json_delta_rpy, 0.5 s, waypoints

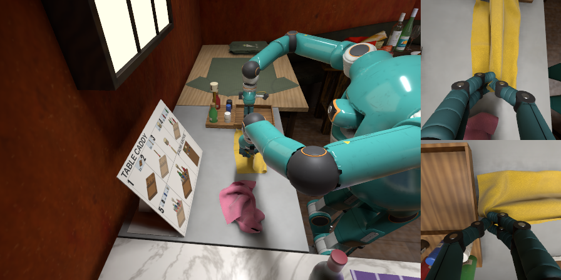R 444 -257 92, 0 1 -100, 0 100 1, 0, tips 0 -9 145, 12 2 147, -12 0 147. L 438 -12 90, 0 -47 -88, -100 -1 1, 0, tips 0 4 145, 12 -1 147, -12 -4 148. Base. Camera 484 718 711, 11 -78 -61, -99 -11 -4

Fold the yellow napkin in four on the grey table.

{"right": {"position": {"x": -59.8, "y": 7.7, "z": 33.8}, "rotation": {"roll": 0.0, "pitch": 0.4, "yaw": 0.5}, "thumb": {"thumb_x": 0.0, "thumb_y": 15.5, "thumb_z": -7.7}, "index": {"index_x": 0.0, "index_y": -12.4, "index_z": -6.0}, "middle": {"middle_x": 0.0, "middle_y": -11.0, "middle_z": -5.6}}, "left": {"position": {"x": -75.5, "y": 7.0, "z": 23.6}, "rotation": {"roll": 0.0, "pitch": 0.2, "yaw": -0.1}, "thumb": {"thumb_x": 0.0, "thumb_y": -14.2, "thumb_z": -7.3}, "index": {"index_x": 0.0, "index_y": 11.3, "index_z": -5.5}, "middle": {"middle_x": 0.0, "middle_y": 14.7, "middle_z": -6.9}}, "base": {"forward": 0.7, "left": -0.2, "turn_left": 0.0}}
